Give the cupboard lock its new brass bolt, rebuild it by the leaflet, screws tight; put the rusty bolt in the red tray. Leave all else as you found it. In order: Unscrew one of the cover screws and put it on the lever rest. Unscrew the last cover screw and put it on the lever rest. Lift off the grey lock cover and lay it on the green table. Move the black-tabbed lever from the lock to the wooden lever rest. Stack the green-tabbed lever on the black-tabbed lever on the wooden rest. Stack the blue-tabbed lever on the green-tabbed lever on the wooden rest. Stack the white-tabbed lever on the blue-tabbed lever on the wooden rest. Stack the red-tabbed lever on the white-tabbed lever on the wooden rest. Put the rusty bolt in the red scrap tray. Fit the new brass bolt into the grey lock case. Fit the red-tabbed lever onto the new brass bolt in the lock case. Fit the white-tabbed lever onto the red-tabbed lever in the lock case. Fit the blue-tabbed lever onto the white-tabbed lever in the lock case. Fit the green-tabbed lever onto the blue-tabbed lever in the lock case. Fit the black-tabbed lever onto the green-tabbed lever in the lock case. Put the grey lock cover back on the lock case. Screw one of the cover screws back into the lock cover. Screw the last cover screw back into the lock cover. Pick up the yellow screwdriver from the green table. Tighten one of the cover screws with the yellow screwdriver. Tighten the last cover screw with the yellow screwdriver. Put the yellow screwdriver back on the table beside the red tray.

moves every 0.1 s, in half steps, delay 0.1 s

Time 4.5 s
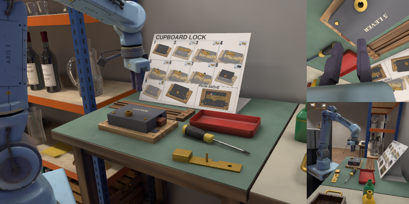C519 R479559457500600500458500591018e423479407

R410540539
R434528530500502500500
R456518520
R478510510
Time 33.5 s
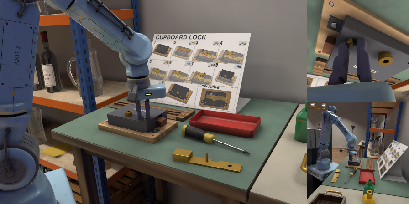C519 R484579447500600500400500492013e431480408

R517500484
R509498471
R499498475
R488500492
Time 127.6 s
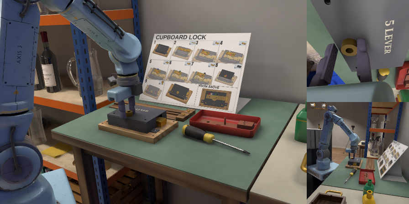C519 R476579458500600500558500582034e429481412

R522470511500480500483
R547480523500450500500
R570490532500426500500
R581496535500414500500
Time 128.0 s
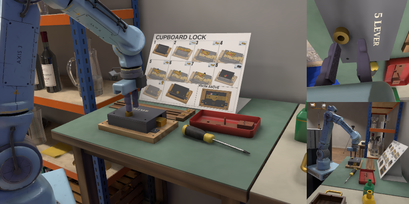C519 R479574460500600500548500587028e431481413

R583500536500412500500
R584502539500408500500
R583502536501410498500
R583502536501408498500
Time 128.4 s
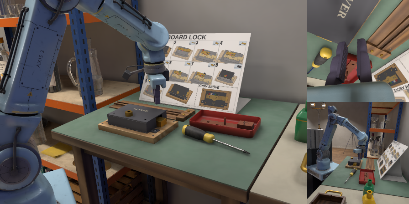C519 R499573469499600500477500597017e446487419

R575514534500418500500e576542513
R566536531500428500500e574546512
R544548520503452499500
R518546510503480499500
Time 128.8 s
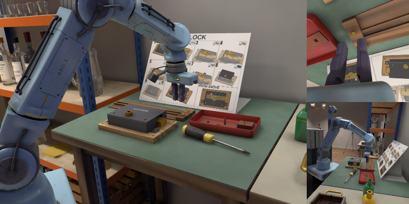C519 R515577477499600499424500565017e463496423

R503532503501494498500
hold
R498502499
hold
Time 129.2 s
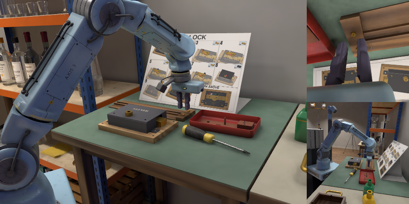C519 R518584478500600500418500557017e467500424

hold
R500510500
R503522499
R503528499
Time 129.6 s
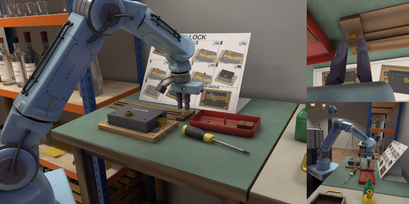C519 R518584478500600500418500558017e467500424

R500526500
R503518499
R505508497
R503502497500502500500
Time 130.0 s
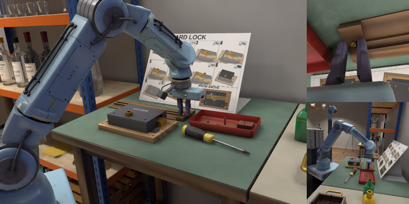C519 R518590478500600500418500558016e469501425

R503502499
hold
hold
R501502498500500500484
hold
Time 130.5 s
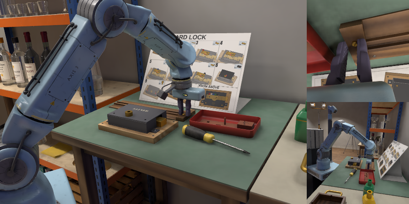C519 R518590477500600500419500558016e469501425

hold
hold
hold
hold
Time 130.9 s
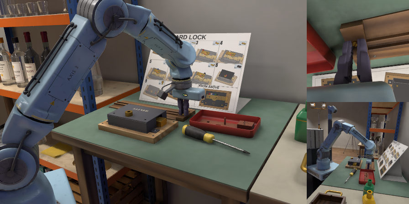C519 R518590477500600500419500558008e469501425

hold
hold
R502484501
R500462500
R498444499
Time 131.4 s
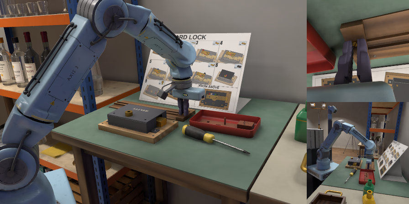C519 R518589477500600500419500558008e468501425

R492436498
R468444494
R441452488
R414470482
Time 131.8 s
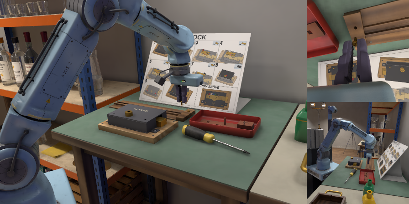C519 R517578477500600500419500559008e463496422

R396490476
R390500477
R390500477
R390500477
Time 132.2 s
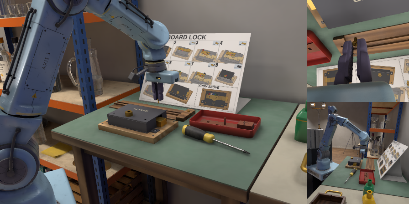C519 R494573472500600500419500559008e446486416

R390500477
R398500477
R408502480
R433500486
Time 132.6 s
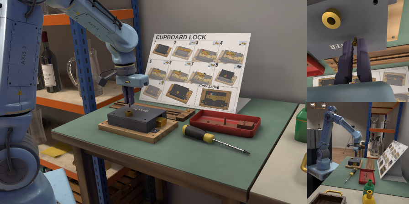C519 R471573467500600500419500559008e429480410

R457500491
R480500496
hold
hold
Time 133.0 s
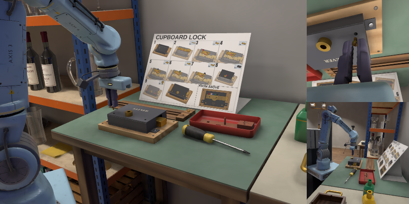C519 R460573464500600500419500559008e421479408

hold
R500500500
R500504500
R500508500
R500510500
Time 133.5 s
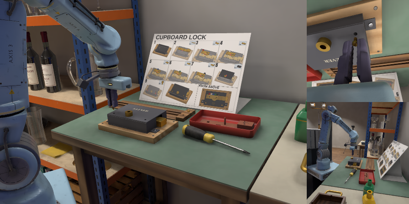C519 R460573464500600500419500559008e421479408

R500508500
R500508500
R500510500
R500510500
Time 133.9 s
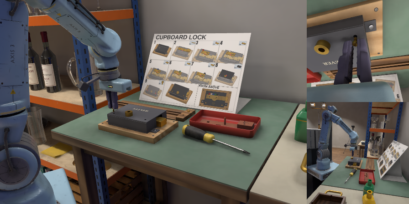C519 R460575464500600500419500558008e422479408

R500508500
hold
R500502500
R500504500
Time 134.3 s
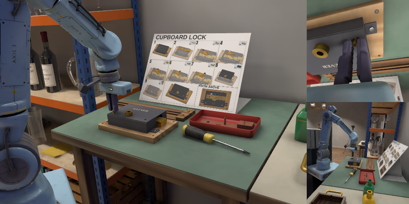C519 R460577464500600500419500559008e423479409

R500506500
R500506500
R500506500
R500506500
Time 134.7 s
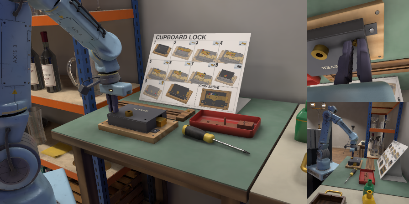C519 R460578464500600500419500558008e424479409

R500500500
hold
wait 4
R500500500500498500510
R498500499500498500505
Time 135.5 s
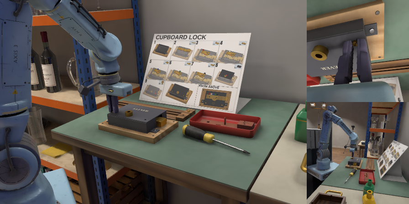C519 R460578464500600500419500559008e424479409

R493502496
R488504492
R497504491
R509502492
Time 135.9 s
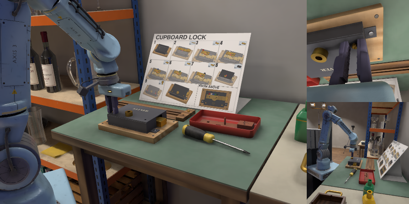C519 R459579463500600500418500558013e423479409

R517500507
R523500520
R514500523
R495500515
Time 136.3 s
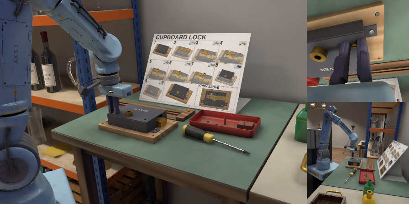C519 R460579465499600500418500558013e426480410

R479500494
R476500476
R490500472
R509500484
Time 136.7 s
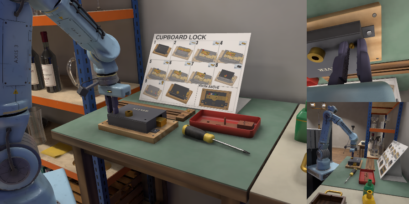C519 R458579464501600500418500558014e423479409

R524500505
R526500525
R516500528
R495500515
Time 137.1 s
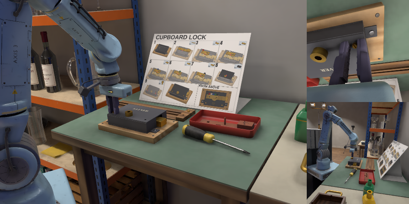C519 R460579465499600500418500558013e425480410

R479500494
R477500474
R490498472
R507500483
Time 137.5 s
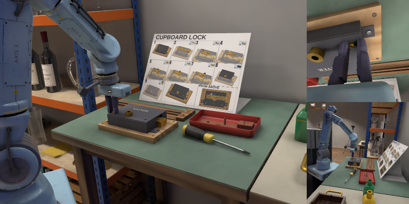C519 R458579464501600500418500558014e423479409

R523500507
R526500525
R516502528
R495500515
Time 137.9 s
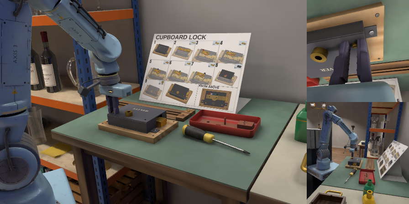C519 R460579465500600500418500558013e425480410

R479500494
R479500475
R491500474
R507500483
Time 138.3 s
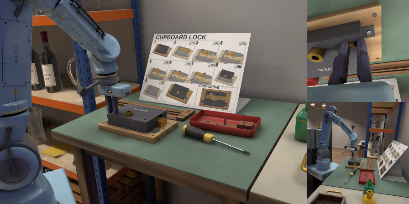C519 R458579464501600500418500558013e423479409

R522500505
R524500524
R516500528
R495500515
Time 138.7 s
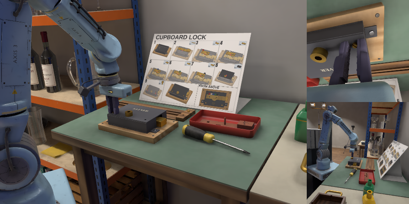C519 R460579465500600500418500558013e425480410

R479500494
R478500476
R492498472
R509500484
